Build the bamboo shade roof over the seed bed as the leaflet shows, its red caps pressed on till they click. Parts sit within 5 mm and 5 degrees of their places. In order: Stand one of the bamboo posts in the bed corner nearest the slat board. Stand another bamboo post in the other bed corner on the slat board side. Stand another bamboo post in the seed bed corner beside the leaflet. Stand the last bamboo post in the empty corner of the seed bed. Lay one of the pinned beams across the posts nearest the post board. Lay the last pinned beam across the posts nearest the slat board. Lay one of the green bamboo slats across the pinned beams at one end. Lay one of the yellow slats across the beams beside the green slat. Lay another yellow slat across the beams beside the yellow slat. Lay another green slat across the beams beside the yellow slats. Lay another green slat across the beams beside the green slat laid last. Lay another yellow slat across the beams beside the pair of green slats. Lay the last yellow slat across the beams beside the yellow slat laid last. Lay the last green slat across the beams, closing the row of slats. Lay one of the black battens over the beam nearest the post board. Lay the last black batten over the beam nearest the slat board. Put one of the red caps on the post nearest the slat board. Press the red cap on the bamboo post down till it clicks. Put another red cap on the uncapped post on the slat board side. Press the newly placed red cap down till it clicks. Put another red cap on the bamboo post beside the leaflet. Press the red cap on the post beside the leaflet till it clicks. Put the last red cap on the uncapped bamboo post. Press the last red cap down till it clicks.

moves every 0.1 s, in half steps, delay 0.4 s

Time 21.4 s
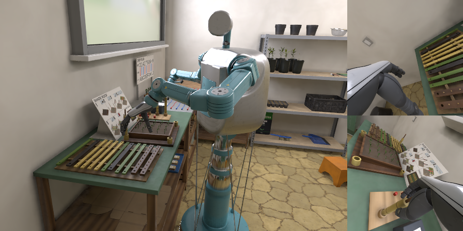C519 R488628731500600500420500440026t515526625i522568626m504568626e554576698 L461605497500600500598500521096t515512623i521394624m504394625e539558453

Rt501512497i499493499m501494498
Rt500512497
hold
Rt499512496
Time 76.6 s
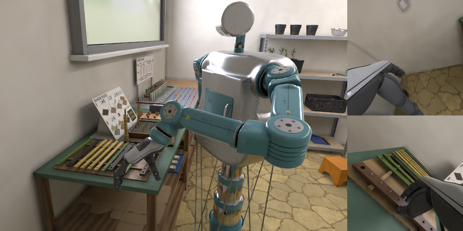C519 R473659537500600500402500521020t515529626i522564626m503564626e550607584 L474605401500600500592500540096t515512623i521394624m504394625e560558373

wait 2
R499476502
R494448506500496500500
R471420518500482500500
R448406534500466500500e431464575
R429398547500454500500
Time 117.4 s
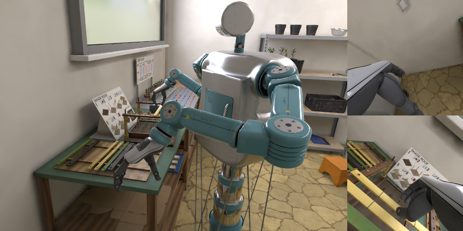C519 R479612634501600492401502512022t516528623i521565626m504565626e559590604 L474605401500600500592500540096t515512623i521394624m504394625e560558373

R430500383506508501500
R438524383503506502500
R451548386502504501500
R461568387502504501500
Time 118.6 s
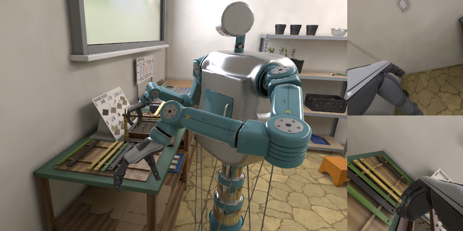C519 R447626568501600500402501521021t516529624i521565626m504565626e532598599 L474605401500600500592500540096t515512623i521394624m504394625e560558373

R493558452
R499536478
R500520493
R501510498
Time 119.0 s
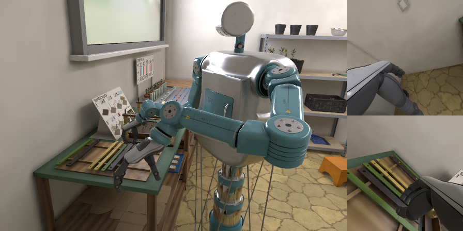C519 R444645548501600500402501521021t516529624i521565626m504565626e528607584 L474605401500600500592500540096t515512623i521394624m504394625e560558373

R500504500
hold
hold
hold
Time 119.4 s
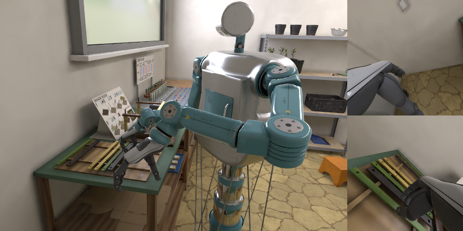C519 R443652543501600500402501521021t516529624i521565626m504565626e528609578 L474605401500600500592500540096t515512623i521394624m504394625e560558373

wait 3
R502522501502500501500i500499500
R502540501
R503540499
R501526498
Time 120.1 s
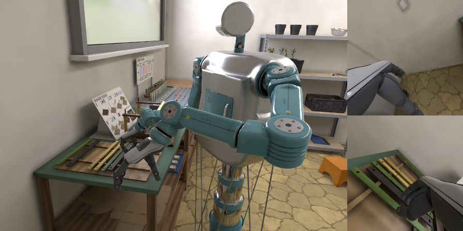C519 R443652543501600499402501521021t516529624i521565626m504565626e528609578 L474605401500600500592500540096t515512623i521394624m504394625e560558373

R503514499
R503506499
hold
R503504499500500500500
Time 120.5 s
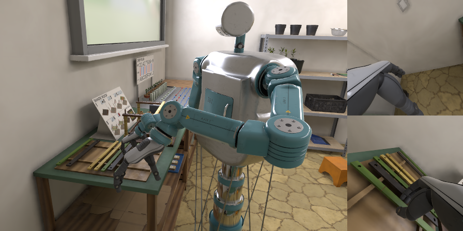C519 R443658543500600500402500521021t516529624i521564626m504565626e530610577 L474605401500600500592500540096t515512623i521394624m504394625e560558373

hold
hold
hold
Rt500507501i500494500m500501500
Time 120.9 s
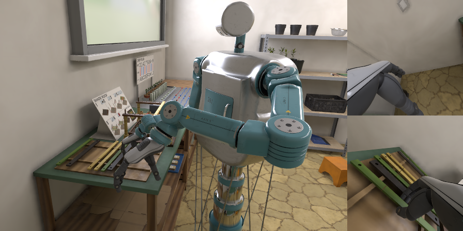C519 R443660543500600500402500521020t516529624i521564626m504564625e530610577 L474605401500600500592500540096t515512623i521394624m504394625e560558373

Rm500493499
Rt500508500i500493499
Rt500512498i500490497
Rt500515496
Rt500516496m500496499
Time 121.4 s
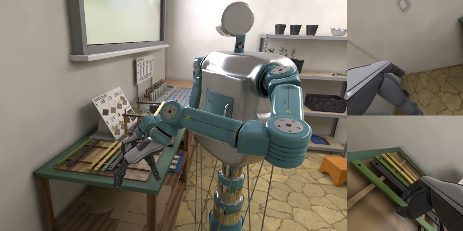C519 R444660543499600500402499521017t516531625i521562626m504565625e530610577 L474605401500600500592500540096t515512623i521394624m504394625e560558373

Rm500495499
Rt501515496i499490497
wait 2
R500476500
R500446500
R493408500e478492515
R487384499500498500500e461488515
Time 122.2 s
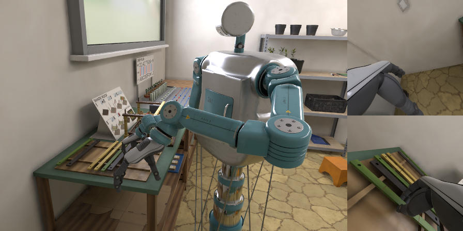C519 R444660543500600500402500521013t515533626i522561626m504561626e530610577 L474605401500600500592500540096t515512623i521394624m504394625e560558373

R485370505e450486515
R488368516500496500500
R496372539
R505382563501496498500
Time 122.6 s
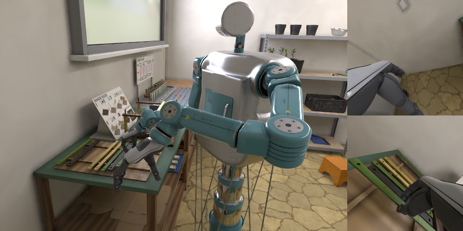C519 R443650543500600500402500521013t515533626i522561626m504561626e529609578 L474605401500600500592500540096t515512623i521394624m504394625e560558373

R517410591
R528438611500498500500
R539468624500498500500
R543484629
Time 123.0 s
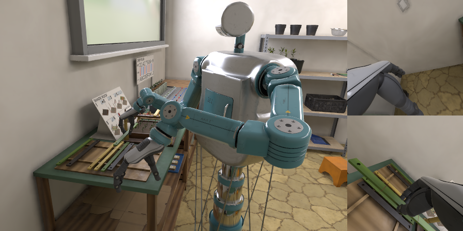C519 R441623547499600500402499519013t515533626i522560626m504561626e519606582 L474605401500600500592500540096t515512623i521394624m504394625e560558373

R544492632
R546496631501498498500
R549498630
R552500630
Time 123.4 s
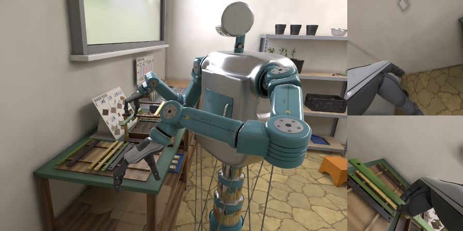C519 R445609565499600500401499517013t515533626i522560626m504561626e524600594 L474605401500600500592500540096t515512623i521394624m504394625e560558373

R553500631
R554502629502500501500
R553504623
R551508615
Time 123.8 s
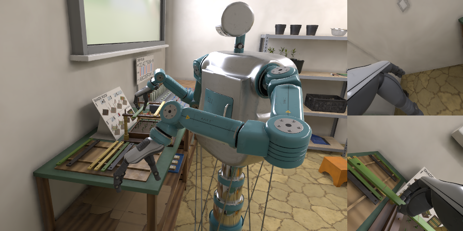C519 R456607595500600500401500515013t515533626i522560626m504561626e540597601 L474605401500600500592500540096t515512623i521394624m504394625e560558373

R538514585
R523520553
R509518521
R501512505
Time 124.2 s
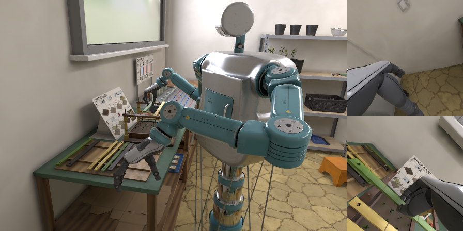C519 R467608622499600499401499515013t515533626i522560626m504561626e551594603 L474605401500600500592500540096t515512623i521394624m504394625e560558373

R500506500
R500504500
hold
hold
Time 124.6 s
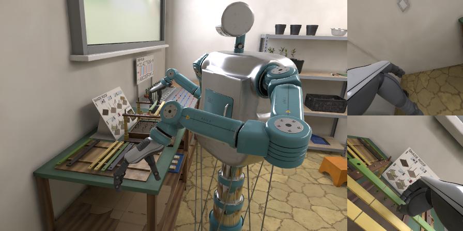C519 R473611635499600500401499515013t515533626i522560626m504561626e554592604 L474605401500600500592500540096t515512623i521394624m504394625e560558373

hold
hold
hold
R500508500504502500500
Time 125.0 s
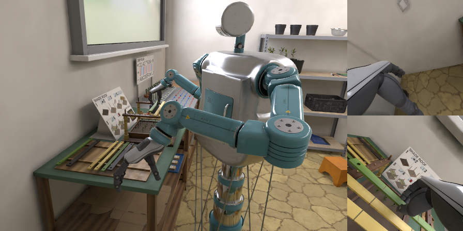C519 R473612635499600500401499515013t515533626i522560626m504561626e554592603 L474605401500600500592500540096t515512623i521394624m504394625e560558373

R498516499509502501500
R498520499507502500500
R500516500
R500514500
R500510500
R500506500
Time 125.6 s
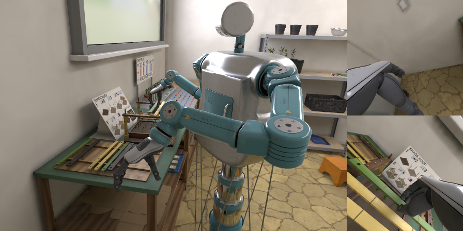C519 R472614635499600503401499516013t515533626i522560626m504561626e555593602 L474605401500600500592500540096t515512623i521394624m504394625e560558373

R500504500
hold
hold
hold
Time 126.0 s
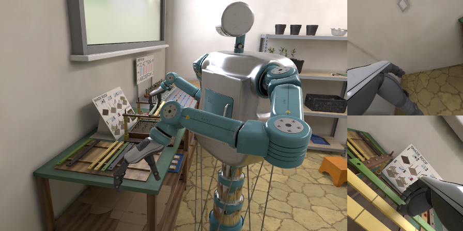C519 R472617635500600504401499516013t515533626i522560626m504561626e556594601 L474605401500600500592500540096t515512623i521394624m504394625e560558373

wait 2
Rt500508498i500495498m500497499
Rt500501500i500499500m500499500
Rt500499500i500501500m500501500
Rt500499500i500502500m500502500
Rt500498500i500502500m500503500
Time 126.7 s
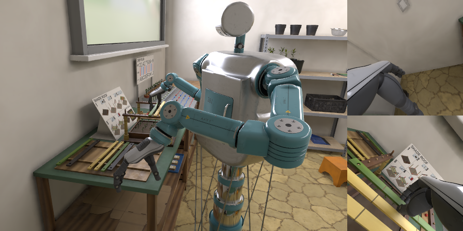C519 R472617635500600504401499516013t515533626i522560626m504561626e556594601 L474605401500600500592500540096t515512623i521394624m504394625e560558373

Rt500497500i500503500m500503500
Rt500494499i499504499m500504499
Rt500495498i499502499m500501499
Rt500497498
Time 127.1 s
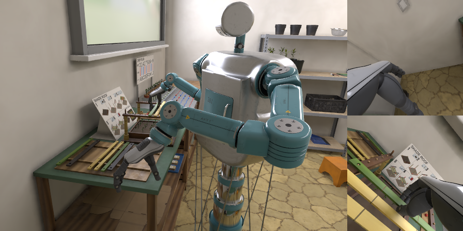C519 R472617635500600504401499516017t515531626i522563626m504563627e556594601 L474605401500600500592500540096t515512623i521394624m504394625e560558373

hold
R500498500t500500499i500499500
R497494501t500501500m500499500
R495474504
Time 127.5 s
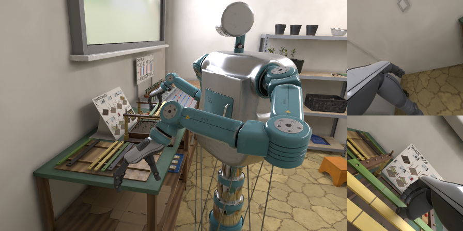C519 R472617635500600504401499516024t515527625i521566626m504566626e556594601 L474605401500600500592500540096t515512623i521394624m504394625e560558373

R497444510t500502501
R496426535
R491424571
R492430553
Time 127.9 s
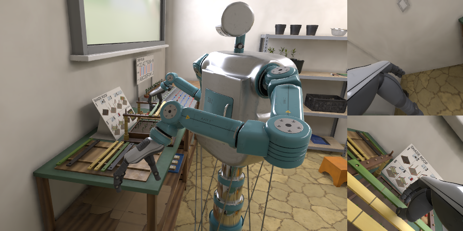C519 R472616635500600504401499516023t515527624i521565625m504565626e555594601 L474605401500600500592500540096t515512623i521394624m504394625e560558373

R502434485
R508456442
R508488447
R503510471
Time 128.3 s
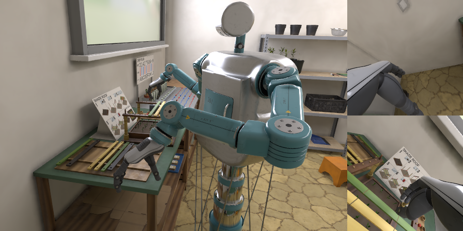C519 R471602645500600504401499516021t515529624i521565625m504565626e551587609 L474605401500600500592500540096t515512623i521394624m504394625e560558373

R502514489
R502508497
hold
hold
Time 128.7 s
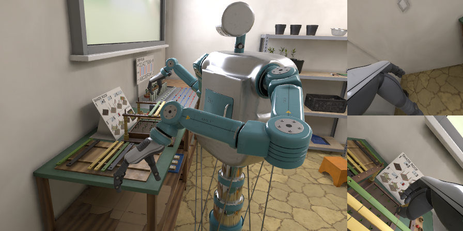C519 R472595636500600505401499516021t515529624i521565625m504565626e551586610 L474605401500600500592500540096t515512623i521394624m504394625e560558373

R498502499
hold
hold
hold
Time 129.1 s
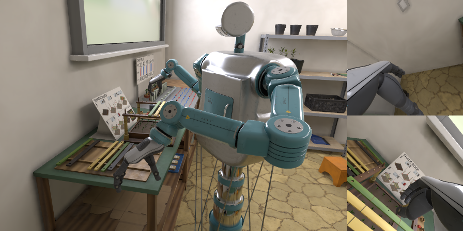C519 R472596635500600504401499516021t515529624i521565625m504565626e552587609 L474605401500600500592500540096t515512623i521394624m504394625e560558373

hold
B502500505
B509501519
B519504537
B526506551
B529506556
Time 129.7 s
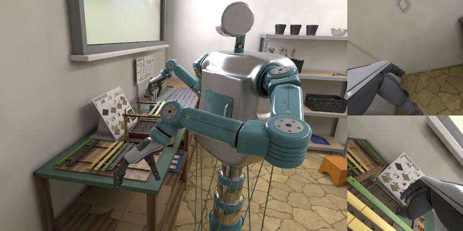C519 R472596635500600504401499516021t515529624i521565625m504565626e552587609 L474605401500600500592500540096t515512623i521394624m504394625e560558373

B527506552
B520504540
B510502522
hold
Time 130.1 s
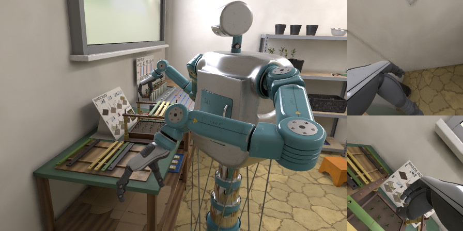C519 R458597625499600504400499509021t515529624i521565625m504565626e535587603 L478604392500600500588500547096t515512623i521394624m504394625e567558369

hold
hold
hold
hold
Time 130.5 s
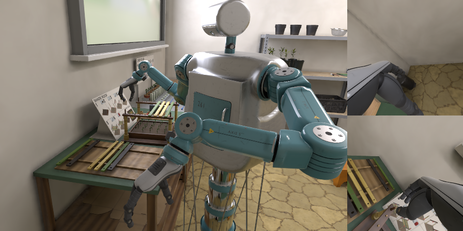C519 R432596599499600505400499494021t515529624i521565625m504565626e516587592 L485605372500600500581500559096t515512623i521394624m504394625e576558364

hold
hold
R478510487500506500500
R454522471498510499500
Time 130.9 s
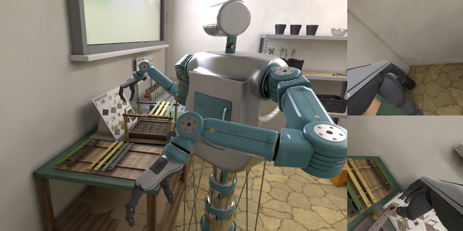C519 R433596601499600504400499494021t515529624i521565625m504565626e516587593 L486605373500600500581500559096t515512623i521394624m504394625e576558364

R424536456497512501500
R404548446497510501500
R392554439499508502500
R390556438500508500500
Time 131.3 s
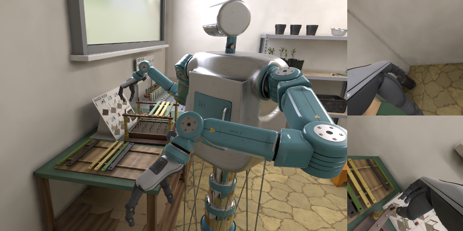C519 R431597600499600504400499496021t515529624i521565625m504565626e515587592 L486605373500600500581500559096t515512623i521394624m504394625e576558364

R393562438499506502500
R395566439499506502500
R399574439499508502500
R403580441499510502500
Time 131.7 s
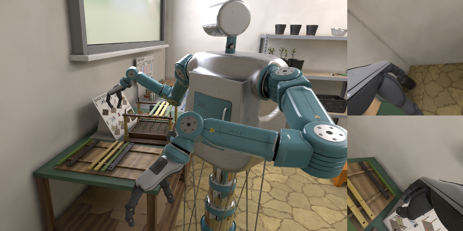C519 R416605591500600503400500502021t515529624i521565625m504565626e503588590 L486605373500600500581500559096t515512623i521394624m504394625e576558364

R409588442497510501500
R414594445496510502500
R422598447496512502500
R431596451499512502500
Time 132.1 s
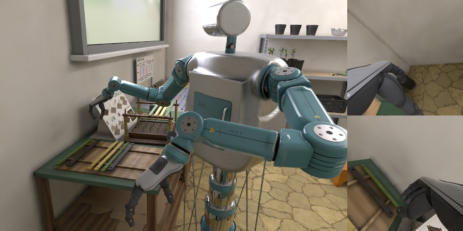C519 R391620576501600502400500509021t515529624i521565625m504565626e485587584 L486605373500600500581500559096t515512623i521394624m504394625e576558364

R452576463499508502500
R472554477499504502500
R489532491
R498518496
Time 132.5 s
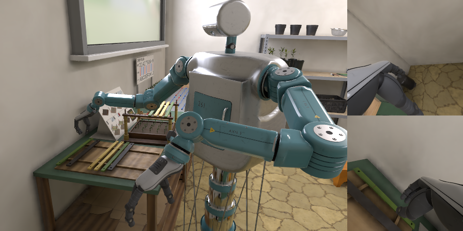C519 R375637566501600501401501515021t515529624i521565625m504565626e469589568 L486605373500600500581500559096t515512623i521394624m504394625e576558364

R500508500
hold
hold
hold
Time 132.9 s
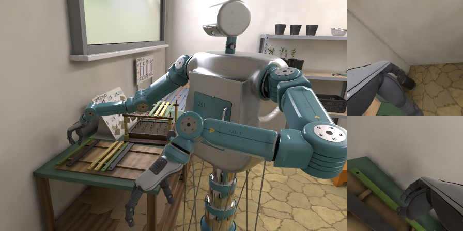C519 R367651559500600500402500520021t515529624i521565625m504565626e461586556 L486605373500600500581500559096t515512623i521394624m504394625e576558364

R500502500
hold
hold
hold
R498520499500502500500
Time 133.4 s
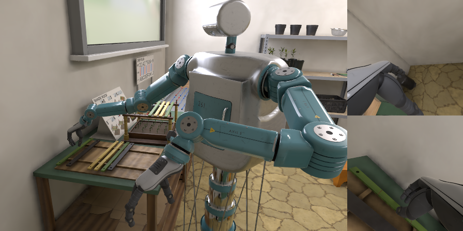C519 R367652559500600500402500520021t515529624i521565625m504565626e460586555 L486605373500600500581500559096t515512623i521394624m504394625e576558364

R498540499
R498540499
R500526500
R500514500
hold
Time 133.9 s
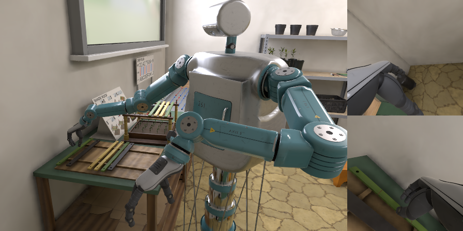C519 R366654560500600500402500521021t515529624i521565625m504565626e460586554 L486605373500600500581500559096t515512623i521394624m504394625e576558364

R500502500
hold
R500502500
hold
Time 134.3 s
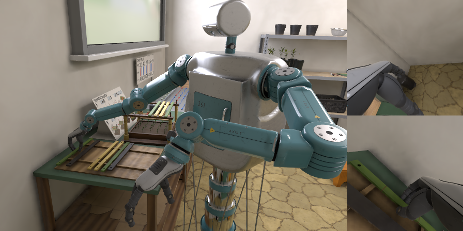C519 R366660559500600500402500521021t515529624i521565625m504565626e456583550 L486605373500600500581500559096t515512623i521394624m504394625e576558364

hold
hold
Rt500509500i500495500m500493498
hold
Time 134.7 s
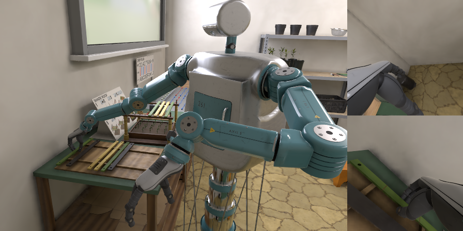C519 R366661559500600500402500521021t515529624i521565625m504565626e455582549 L486605373500600500581500559096t515512623i521394624m504394625e576558364

Rt501509499i500494499m500493498
Rt501513498i500493499m500493499
Rt501516496i501493499
Ri501493498
Ri500491497m501493497
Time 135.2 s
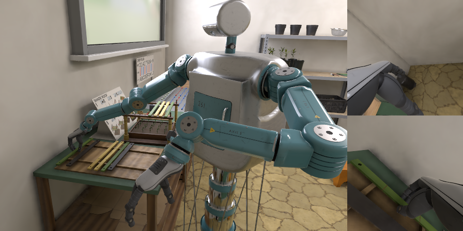C519 R366661559500600500402500521015t515532625i521562626m504562625e455582549 L486605373500600500581500559096t515512623i521394624m504394625e576558364

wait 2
R502474501
R505448499
R522432499
R540432498
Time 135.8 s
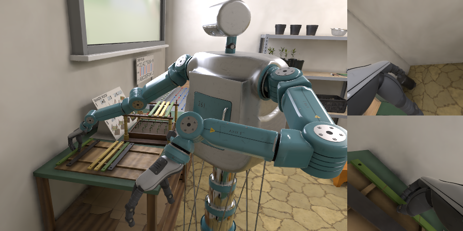C519 R366661559500600500402500521013t515533626i523561626m504561626e455582549 L486605373500600500581500559096t515512623i521394624m504394625e576558364

R552432498500498500500
R566420499
R583408500500496500500
R596402505
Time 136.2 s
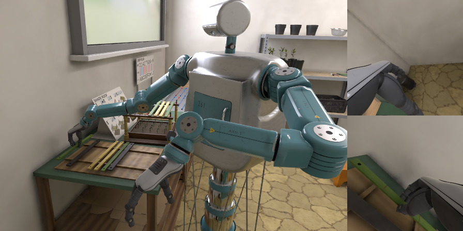C519 R368652559500600500402500521013t515533626i523561626m504561626e463588557 L486605373500600500581500559096t515512623i521394624m504394625e576558364

R601404510e571502557
R601408517498498499500e570500547
R602412527499496497500
R604416540
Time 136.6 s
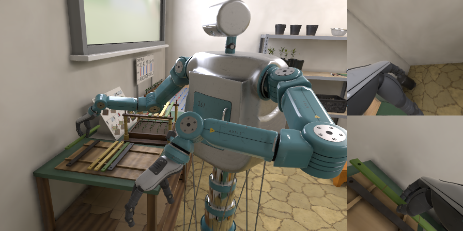C519 R382636559500600501402499520013t515533626i523561626m504561626e477592571 L486605373500600500581500559096t515512623i521394624m504394625e576558364

R604424551499498497500
R601438566
R596452581500498500500
R589470598
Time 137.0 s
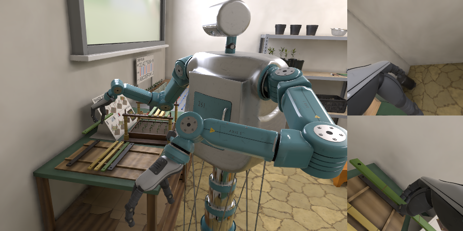C519 R403616563499600500402499518013t515533626i523561626m504561626e492592582 L486605373500600500581500559096t515512623i521394624m504394625e576558364

R584486609499498497500
R579498615
R577502619
R575508618
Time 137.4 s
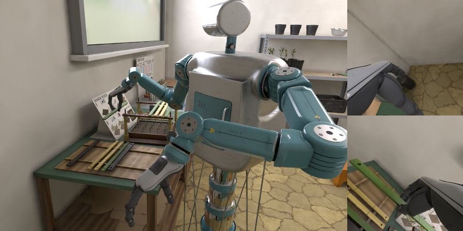C519 R424603576499600500401499517013t515533626i523561626m504561626e508592587 L486605373500600500581500559096t515512623i521394624m504394625e576558364

R576512616
R577518614503498499500
R576522612
R567530599
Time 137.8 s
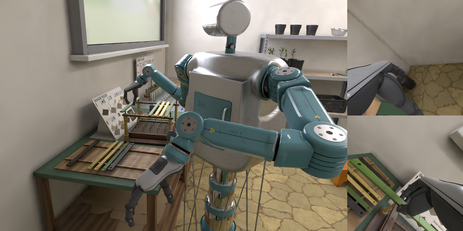C519 R441601600500600500401500516013t515533626i523561626m504561626e524591588 L486605373500600500581500559096t515512623i521394624m504394625e576558364

R554536582500500500500
R534532552
R515524522
R504514505
